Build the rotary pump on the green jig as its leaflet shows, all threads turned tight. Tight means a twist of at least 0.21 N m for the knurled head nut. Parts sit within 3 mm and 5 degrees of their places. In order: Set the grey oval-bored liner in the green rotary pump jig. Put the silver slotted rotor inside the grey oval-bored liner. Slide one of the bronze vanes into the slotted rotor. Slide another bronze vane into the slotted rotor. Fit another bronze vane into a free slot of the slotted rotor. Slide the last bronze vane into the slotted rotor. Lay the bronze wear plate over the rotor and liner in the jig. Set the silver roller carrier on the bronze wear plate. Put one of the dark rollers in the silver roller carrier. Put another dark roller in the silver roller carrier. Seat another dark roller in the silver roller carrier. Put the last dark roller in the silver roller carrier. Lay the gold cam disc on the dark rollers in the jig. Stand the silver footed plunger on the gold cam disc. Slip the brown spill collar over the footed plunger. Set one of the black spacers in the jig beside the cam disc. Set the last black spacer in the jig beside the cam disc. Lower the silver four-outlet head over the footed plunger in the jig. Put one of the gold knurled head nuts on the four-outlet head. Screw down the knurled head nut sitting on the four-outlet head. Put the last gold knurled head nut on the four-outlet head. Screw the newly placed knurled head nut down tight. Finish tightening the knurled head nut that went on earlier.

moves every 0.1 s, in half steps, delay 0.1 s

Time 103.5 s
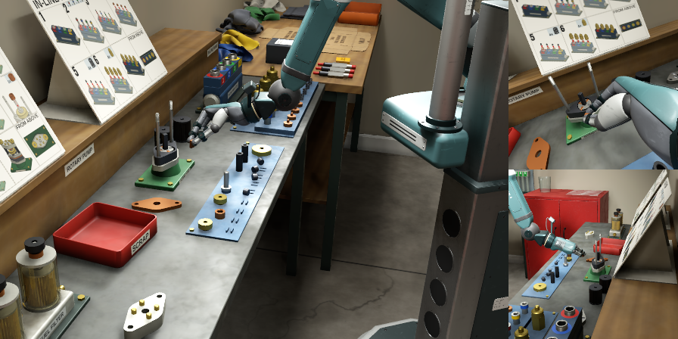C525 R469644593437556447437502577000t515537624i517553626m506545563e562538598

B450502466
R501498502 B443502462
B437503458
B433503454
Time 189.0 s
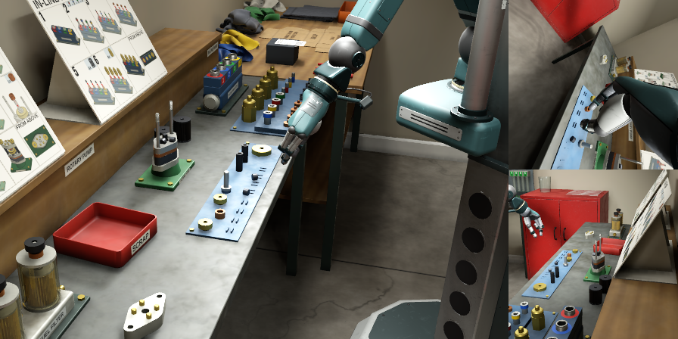C525 R522635554470592524449506414013t515527624i516567625m506544574e599516597

R478526519503496510500
R466542528505494517500
R458552535506494521500
R450562543509492524500
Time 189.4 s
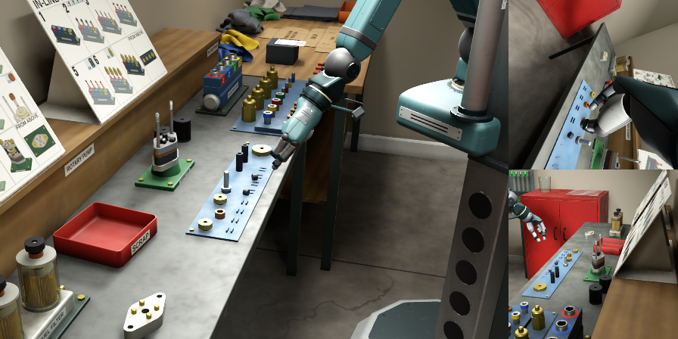C525 R517641558461589525451503413013t515527624i516567625m506544574e595519596

R444566545510492528500
R451560539510492526500
R460550534509494523500
R470538527507496517500
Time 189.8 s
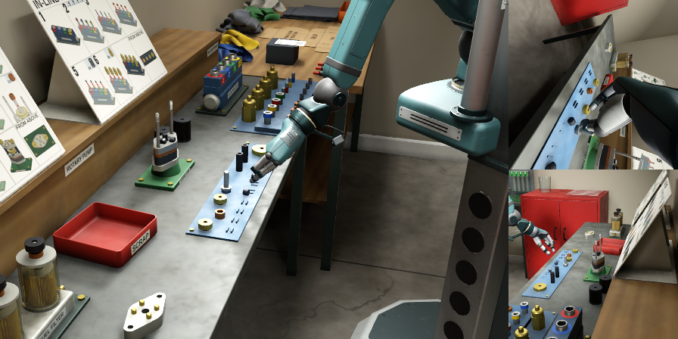C525 R505653566444578528456501410013t515527624i516567625m506544574e582530595

R478526519505498511500
R488514510
hold
hold
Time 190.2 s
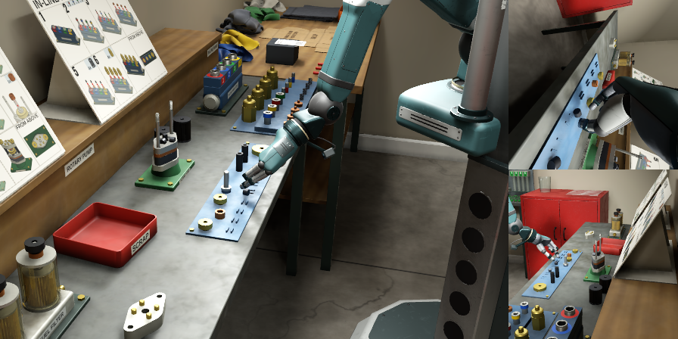C525 R501658569439574530457500410013t515527624i516567625m506544574e576536595

hold
R501508502
R501516502502498501500
R500522500
R500522500500500500500
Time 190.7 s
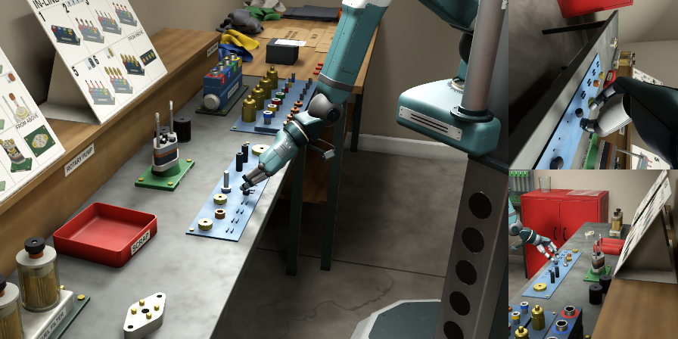C525 R501660570439573530457501410013t515527624i516567625m506544574e575537594

R502518499
R502514499
R500506500
hold
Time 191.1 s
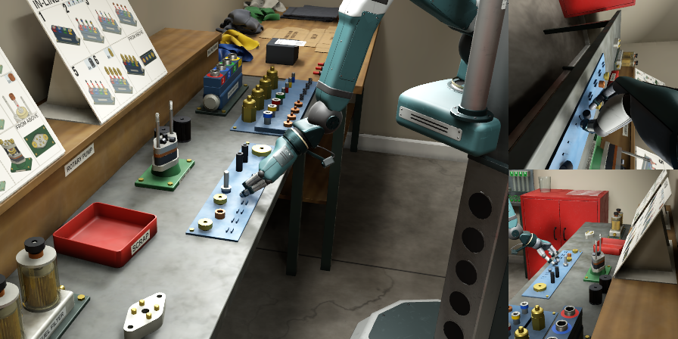C525 R501664570439573530457501410013t515527624i516567625m506544574e573540593

hold
hold
Rt500504500i500496500
hold
Rt500504500
